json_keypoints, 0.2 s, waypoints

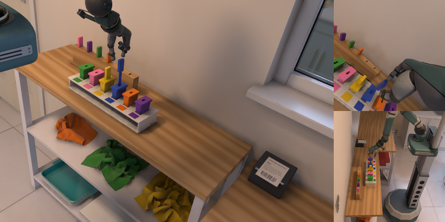R 511 48 233, 0 3 -100, 100 3 0, 19, tips 15 23 124, 15 70 126, 6 44 68. Camera -194 -680 737, 67 46 -58, 64 -75 15
{"arm": {"points": [510.6, 44.3, 353.3, 491.6, 47.2, 233.2, 530.2, 48.4, 233.4], "thumb": [15.4, 23.5, 124.0], "index": [15.4, 70.2, 125.6], "middle": [6.4, 43.9, 68.2]}}

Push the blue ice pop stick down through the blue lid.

{"arm": {"points": [505.6, 44.3, 347.2, 486.3, 47.1, 227.2, 524.8, 48.3, 227.2], "thumb": [15.5, 23.8, 124.0], "index": [15.4, 70.6, 125.6], "middle": [6.4, 43.9, 70.2]}}
